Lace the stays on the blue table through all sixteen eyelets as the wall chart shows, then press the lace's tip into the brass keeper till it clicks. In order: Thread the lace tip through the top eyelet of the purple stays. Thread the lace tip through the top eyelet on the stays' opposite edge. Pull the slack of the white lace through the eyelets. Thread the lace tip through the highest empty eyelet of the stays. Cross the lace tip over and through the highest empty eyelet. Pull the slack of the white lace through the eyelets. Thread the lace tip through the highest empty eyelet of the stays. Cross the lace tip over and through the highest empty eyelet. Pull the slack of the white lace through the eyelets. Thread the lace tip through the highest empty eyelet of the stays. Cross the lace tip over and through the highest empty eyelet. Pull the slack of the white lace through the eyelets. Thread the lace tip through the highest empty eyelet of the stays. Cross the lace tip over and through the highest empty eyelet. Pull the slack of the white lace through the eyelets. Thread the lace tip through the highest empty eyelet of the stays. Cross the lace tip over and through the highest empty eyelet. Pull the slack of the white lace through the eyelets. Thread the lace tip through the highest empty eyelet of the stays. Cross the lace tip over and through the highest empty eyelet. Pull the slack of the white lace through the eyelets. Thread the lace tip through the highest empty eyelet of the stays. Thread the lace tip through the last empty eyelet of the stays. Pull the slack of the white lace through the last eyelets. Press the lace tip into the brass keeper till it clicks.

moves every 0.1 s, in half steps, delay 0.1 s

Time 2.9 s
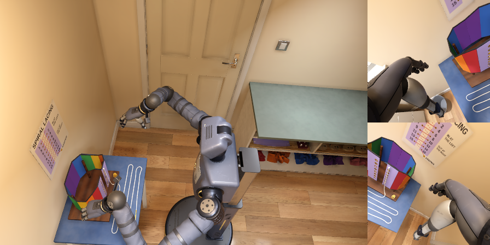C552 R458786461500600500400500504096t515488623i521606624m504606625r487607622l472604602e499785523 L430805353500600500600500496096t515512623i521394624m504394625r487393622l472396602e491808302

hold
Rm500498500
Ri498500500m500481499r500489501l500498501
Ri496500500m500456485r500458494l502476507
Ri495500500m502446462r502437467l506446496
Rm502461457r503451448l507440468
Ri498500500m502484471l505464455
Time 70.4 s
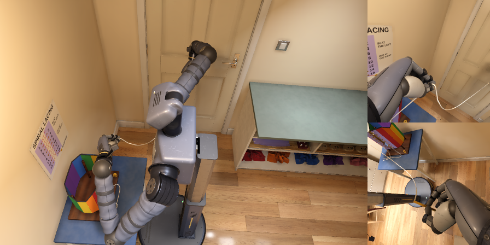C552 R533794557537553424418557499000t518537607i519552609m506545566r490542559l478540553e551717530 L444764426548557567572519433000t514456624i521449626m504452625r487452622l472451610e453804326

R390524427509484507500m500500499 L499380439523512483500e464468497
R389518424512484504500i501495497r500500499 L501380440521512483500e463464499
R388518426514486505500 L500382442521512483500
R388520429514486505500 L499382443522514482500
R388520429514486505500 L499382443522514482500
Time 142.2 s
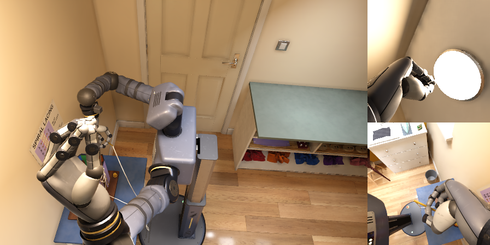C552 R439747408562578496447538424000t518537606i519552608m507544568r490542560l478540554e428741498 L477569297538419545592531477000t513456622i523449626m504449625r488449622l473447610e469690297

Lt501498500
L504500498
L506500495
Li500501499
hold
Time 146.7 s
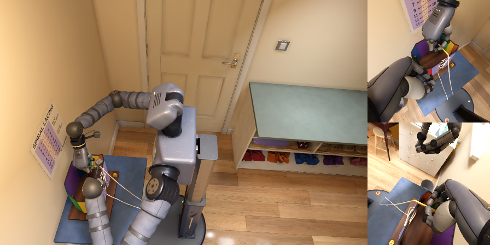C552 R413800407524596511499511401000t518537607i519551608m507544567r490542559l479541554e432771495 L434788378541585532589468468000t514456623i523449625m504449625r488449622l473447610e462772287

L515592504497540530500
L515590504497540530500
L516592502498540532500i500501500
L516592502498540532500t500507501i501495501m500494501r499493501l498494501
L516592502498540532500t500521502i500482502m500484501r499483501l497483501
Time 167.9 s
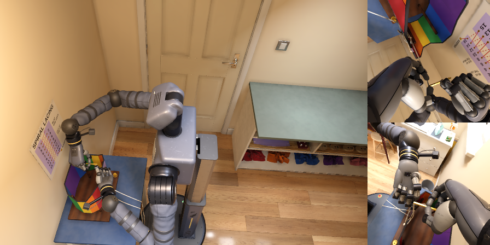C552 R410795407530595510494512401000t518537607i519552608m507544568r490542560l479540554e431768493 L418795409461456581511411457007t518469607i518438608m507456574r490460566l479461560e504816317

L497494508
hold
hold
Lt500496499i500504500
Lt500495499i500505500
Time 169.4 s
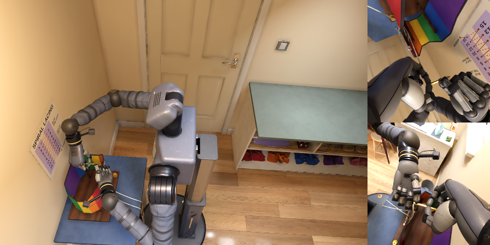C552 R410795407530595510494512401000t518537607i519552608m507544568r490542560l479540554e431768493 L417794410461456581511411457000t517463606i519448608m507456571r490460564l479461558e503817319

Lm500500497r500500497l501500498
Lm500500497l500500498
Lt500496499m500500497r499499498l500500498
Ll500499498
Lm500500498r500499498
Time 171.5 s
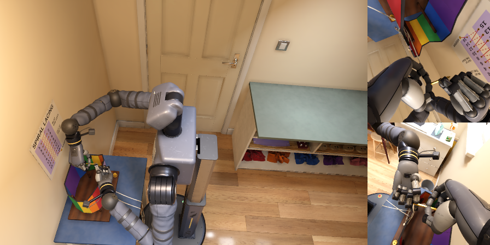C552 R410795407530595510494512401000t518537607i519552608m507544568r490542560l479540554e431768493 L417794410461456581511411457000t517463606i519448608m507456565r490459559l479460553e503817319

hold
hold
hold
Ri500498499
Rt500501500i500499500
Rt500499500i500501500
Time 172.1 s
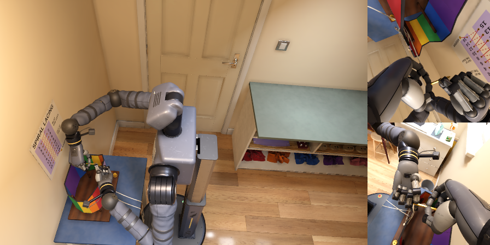C552 R410795407530595510494512401000t518537607i519552608m507544568r490542560l479540554e431768493 L417794410461456581511411457000t517463606i519448608m507456565r490459559l479460553e503817319

Rt500498500i500502500
Rt500496500i500504500
Rt500495500i500505500
Rt500495501i499510500m500500503r500500502l500500502
Rt500499500i499507500m500499505r500499504
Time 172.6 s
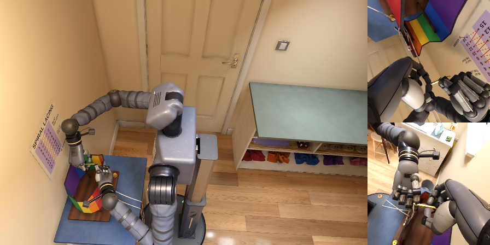C552 R410795407530595510494512401003t518532607i519557608m507544568r490542560l479540554e431768493 L417794410461456581511411457000t517462606i519448608m507456565r490459559l479460553e503817319

Rr500499505
Rm499500503r500499503l500500502 Lt500498499m500500501
R500496500500502500500r500500502 Lm500500502r499500501
R500480503498506499500r500500501l500500502 L500502500499500502500l500500501
R499462507494512498500m500500501 L498502499496502505500
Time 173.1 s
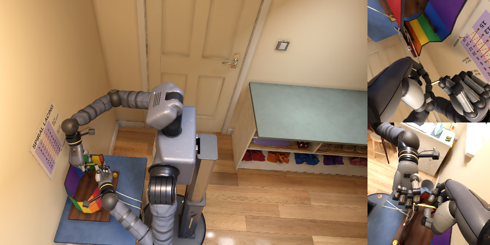C552 R410795407530595510493512401006t518532607i518563608m506544573r490540565l478540558e431768493 L417794410461456581512411457000t517462606i519448608m507456567r490459559l479460554e503817319

R501464518490522497500l500499501 L496504495495506514500
R502474530484534495500e529504560 L495506491490508523500
R504486541481544492500 L491510485486512535500
R506490545478548493500l501500501 L488512483481516544500
R507494546476550492500 L488514480480518548500
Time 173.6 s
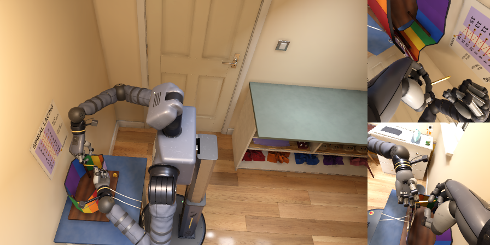C552 R411788413534593488466500406006t518532607i518563608m506543574r490540566l478539559e437768505 L416796408476457587527411463000t517463606i519448608m507456567r490459560l478460554e500814314

R508496542477550490500 L489512479480518548500
R510502536477546484500 L489512479479518550500
R512506530476542479500 L488512480481518551500
R514512524475538470500 L485508483482520549500
R514516518473536466500 L484506488482524547500
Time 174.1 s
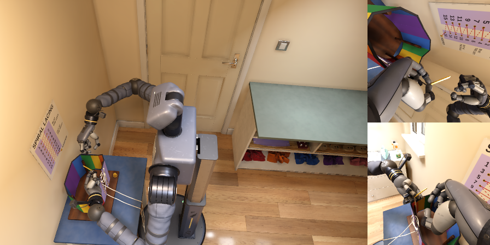C552 R413787422533582454429490430006t518532607i518563608m506543574r490540566l479539560e455774524 L414800403509470595559425471000t517463606i519448608m507456567r490459560l478460554e493811308

R513520515474536465500 L483502492480526545500
R516520515474534465500 L482500497480528545500
R517520513473534464500 L484500498480528545500
R519520515473534464500 L484500498480530545500
R520520513474534465500 L486498499481530544500
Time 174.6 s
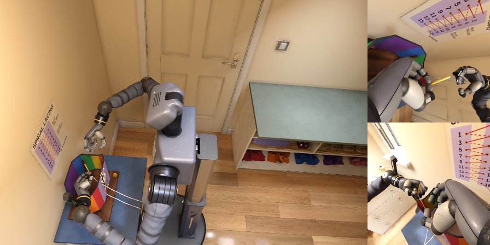C552 R417791425536555425409503458006t518532607i518563608m506543574r490540566l479539560e471778532 L411801401540497592578449464000t517463606i519448608m507456567r490459560l478460554e481808309

R520520513474534465500 L484498501481530544500
R520522513474534465500e550490524 L486500502483532542500
R520522513475534463500 L485500503481532541500
R523520510478532460500 L487502510481536538500
R525520510483528457500 L488504516479538534500
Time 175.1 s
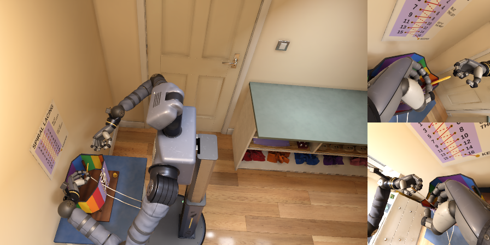C552 R422796428523525406405528485006t518532607i518563608m506543574r490540566l479539560e485777538 L407803401559531574581473447000t517463606i519448608m507456567r490459560l478460554e466804311

R527520511490522451500 L488506519480540532500
R528518509495518448500 L490508520478542531500t501497498
R530518510496514446500 L490508523478542531500t501496498i501504497m500500499r500499499l500500499
R530520510496514446500 L491508521478542531500
R528524506492514448500 L493510522480542532500i500504498
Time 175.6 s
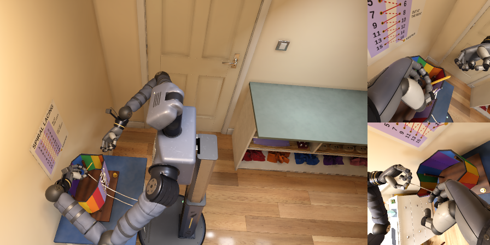C552 R429800430512509401426567497006t518532607i518563608m506543574r490540566l479539560e492774541 L405806405568562540562482423000t517463606i520448608m507456567r490458559l478460554e449797320

R525528504487516452500 L493510525481542531500m500500499r500500499
R522532502479520456500 L495510529481544528500
R518534499473524459500 L498512532481544528500
R517538498471526462500 L500514533482546529500
R516538495470528464500 L500514533484546528500
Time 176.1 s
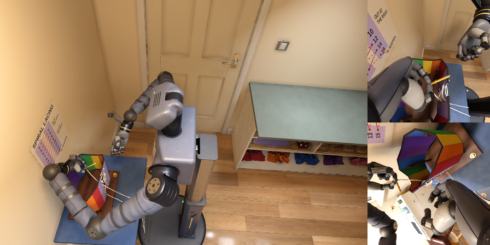C552 R434807431494489401458591493006t518532607i518563608m506543574r490540566l479539560e496774542 L403810411556583502532480407000t517462606i519448608m507456566r490458558l478460553e436789332

R518538493468528463500 L500514536482546527500
R515536494470526464500 L503512532483542525500e470466545
R510524497482516478500 L501508521491526515500e482474524
L499502504498510506500
L500500497
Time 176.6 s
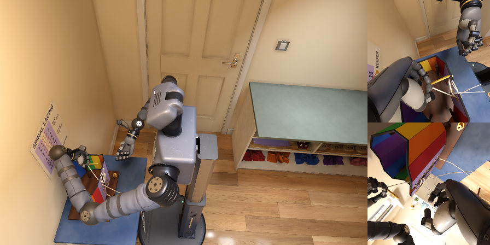C552 R437815430469472409481595477006t518532607i518563608m506543574r490540566l479539560e502780539 L403813417536590475504472404000t518462606i519448608m507456566r490458558l478460553e429781343

hold
hold
hold
hold
hold
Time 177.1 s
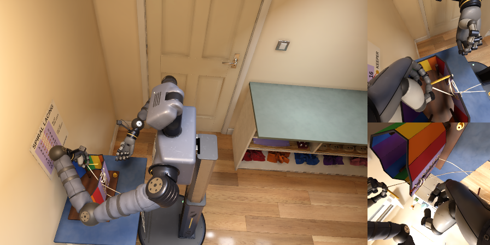C552 R437815430469472409481595477006t518532607i518563608m506543574r490540566l479539560e502780539 L402813417535590475504472404000t518462606i519448608m507456566r490458558l478460553e429781343

hold
R482544494503500490500 L499550502
R463590489505500481500 L498600506499498502500
R455610486504500478500 L499620507
R457604487506498479500 L498608506499500502500
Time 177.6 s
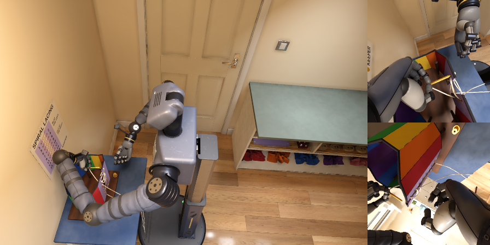C552 R432827428467477409489597479006t518532607i518563608m506543574r490540566l479539560e500786536 L402827418535590475505472404000t518462606i519448608m507456566r490458558l478460553e431785344

R462578481504498485500 L501586506
R467550474502500491500 L503562502
R472532471 L503546500
R476520469 L501536498
R486510469 L500520500
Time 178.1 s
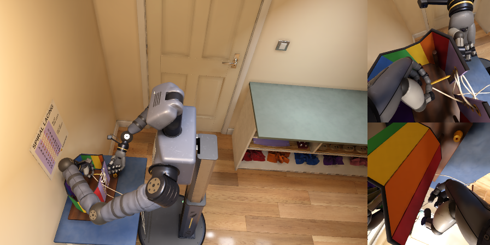C552 R423843422466481408498598480006t518532607i518563608m506543574r490540566l479539560e494799524 L402846418535590475505471404000t518462606i519448608m507456566r490458558l478460553e435792347

R492504471e476506489 L500506500
R496500472e476504492
R498498473e483506489
R501500483e492506491
Re497502498
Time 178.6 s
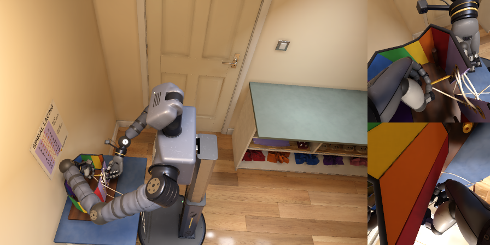C552 R421844414466481408498598481006t518532607i518563608m506543574r490540566l479539560e488802520 L402847418535590475505471404000t518462606i519448608m507456566r490458558l478460553e436793348

R500500500
hold
hold
hold
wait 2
Rt499499499 L503500500500498497500
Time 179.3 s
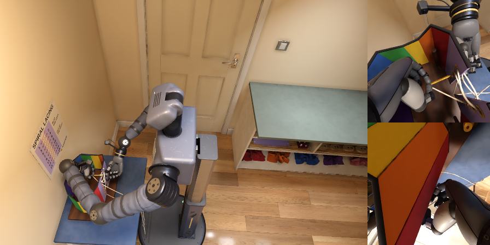C552 R421844414466482408498598481006t518532607i518563608m506543574r490540566l479539560e488803520 L402847418535590475505471404000t518462606i519448608m507456566r490458558l478460553e436793348

L507500501
Rt500499500 L510500500500498497500
L513502500500500497500
L516502499499500494500
L517502501499498494500
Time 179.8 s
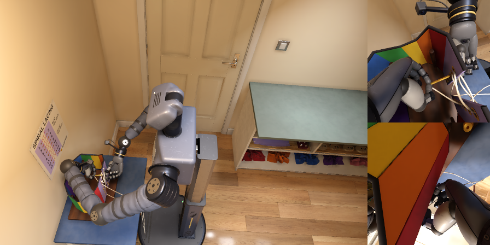C552 R421844414466482408498598481007t517531606i518563608m506543574r490540566l479539560e488803520 L405848418537589475505471404000t518462606i519448608m507456566r490458558l478460553e436794347

L519500502499498494500
R502500501501500498500 L520500500499498494500
R502500501501500496500 L520500500498498493500
R502500507500500490500 L520500500498498493500t500498499
R503500510500500487500 L520500500498498493500m500500501r500500501
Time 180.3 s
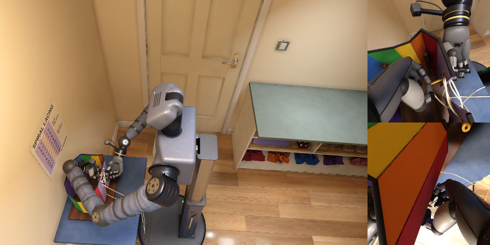C552 R421844414465483408501598481007t517531606i518563608m506543574r490540566l479539560e488802520 L410848418543587474505469405000t517462606i519448608m507456566r490458558l478460553e438795346

R503500512501500486500 L522500502498498493500m500500502l501500501
R504500511501500486500 L522498502499498494500r500500502
R502500507500500490500 L514498501
L506500499500498497500
hold
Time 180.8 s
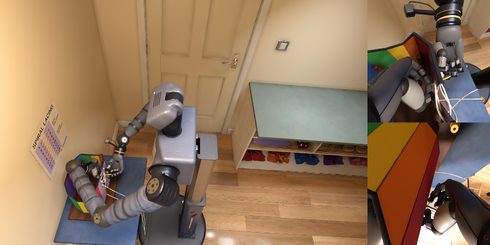C552 R422844417463487408511598482007t517531606i518563608m506543574r490540566l479539560e487800522 L415847419547584474505468405000t517463606i519449608m507456567r490458560l479460554e439797346

Rt500504500i500495499
Rt500505500i500494499
Ri500495500
Ri500495500
Rt500501500i501495500
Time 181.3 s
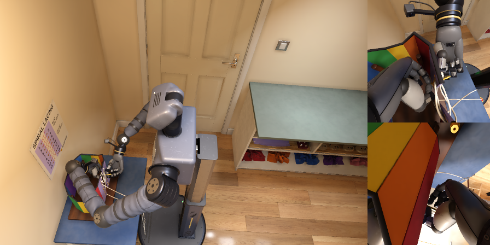C552 R421844417463487408511598482000t517536606i518557608m506543574r490540566l479539560e487800522 L415847419548584474506468405000t517463606i519449608m507456567r490458560l479460554e439797346

Rt500501500i501495499
Rt500503500
Rt500499499i500499499
Rt500501499i500498499m500500498r500500498l500500498
Rm500500497r500500497
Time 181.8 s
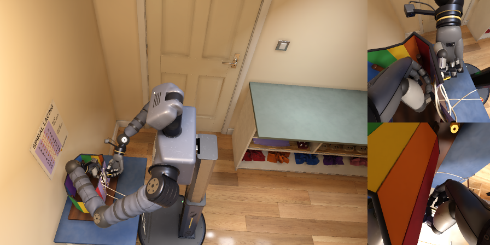C552 R421844417463487408511598482000t517536606i519553608m506543574r490540566l479540560e487800522 L415847419548584474506468405000t517463606i519449608m507456567r490458560l479460554e439797346

Rt500502499m500500497r500500497l500500497
Ri500498499m500500497r500500497
Rt500503499m500500497l500500498
Rm500500497r500501498l500501498
hold
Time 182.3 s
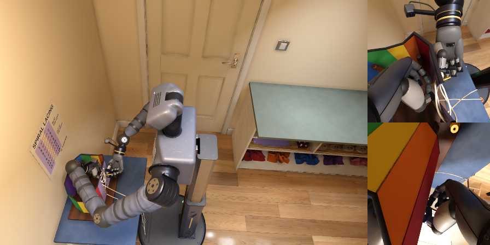C552 R421844417463487408511598482000t517537606i519552608m506544569r490540561l479540556e487800522 L415847419548584474506468405000t517463606i519449608m507456567r490458560l479460554e439797346

Ri501497499r500501498 Li501503498
Rl500500499 Lt500499499i500500499m499500502r500501501l500500502
Lt500503500i499494500m499500505r500502503l500501504
R500500500i500498499 Lt500505501i498490500m500500505r500501505l500501504
Lt500506502i499491500m500501504
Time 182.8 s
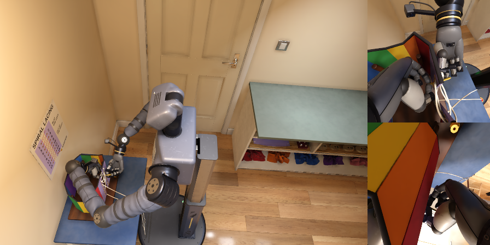C552 R422844417463487408512598482000t517537606i520552608m506544568r490541559l478541554e487800522 L415847419548584474506468405000t517464606i519445608m506456571r490460563l478460557e439797346

Rt501502499r500500501 Lt500503500m500500502r500500502
Rl501500501 Lr500500501l501500501
Lm500500501
R503500500 L500496500500502500500
R517498501 L490484503500504503500
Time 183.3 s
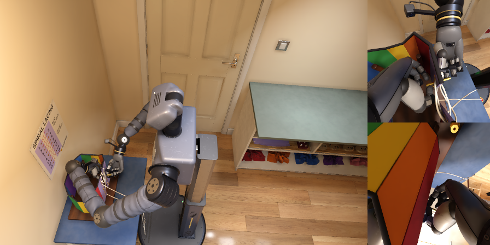C552 R422844417463487408511598481000t518537606i519552608m506544567r490541560l479540555e487800522 L415847419548584474505468405006t517468606i518438608m506457574r490460566l479461560e439797346

R533494503 L478472503501506506500
R542492507500498500500 L468468498503510510500
R543492510500496500500 L466470491504514511500e480472497
R542494515500490500500 L468462485506512512500
R541494519499484502500 L476446482506508512500
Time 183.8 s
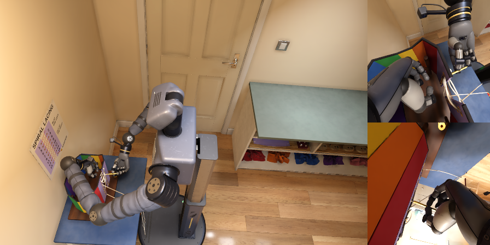C552 R431843419465487407512598482000t518537606i519552608m506544567r490541560l479540555e491798526 L408840418539588472499470405006t517468606i518438608m506457574r490460566l479461560e435792346

R540494526499478502500 L496422482507500513500
R542490530500472500500 L515400487512492514500
R540488536500470500500 L529390489515488514500
R538488539500470500500 L533394490515486514500
R533486546501470498500 L522432494509490507500
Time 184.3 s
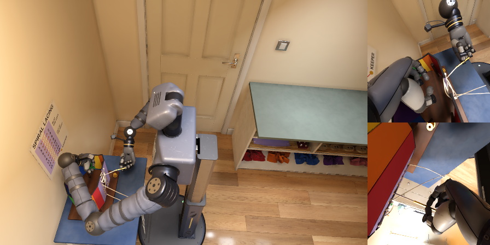C552 R442841426487487402516598485000t518537606i519552608m506544567r490541560l479540555e495792531 L409817415528595483507480402006t517468606i518438608m506457574r490460566l479461560e434788335

R528482552501470496500 L507476498
R524480557503470492500
R522478560503470492500
R522476560503468492500
R523478556503470492500
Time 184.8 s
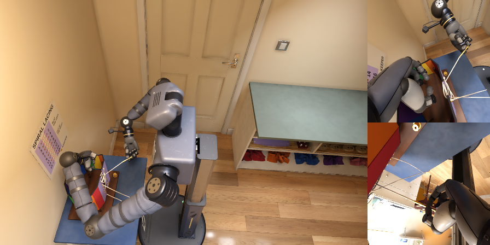C552 R450836441514489401524597493000t518537606i519552608m506544567r490541560l479540555e494783537 L411811414527595487510483402006t517468606i518438608m506457574r490460566l479461560e435787331

R514486534502482497500
R506496512
R502500501
hold
hold
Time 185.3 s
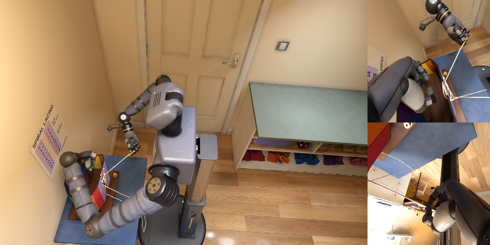C552 R453834447524490403527596497000t518537606i519552608m506544567r490541560l479540555e494779539 L411811414527595486510483402006t517468606i518438608m506457574r490460566l479461560e435787332

hold
hold
hold
Lt500501502i499498503m500500501
Lt501510511i498487513m499498515r500501508l500501502
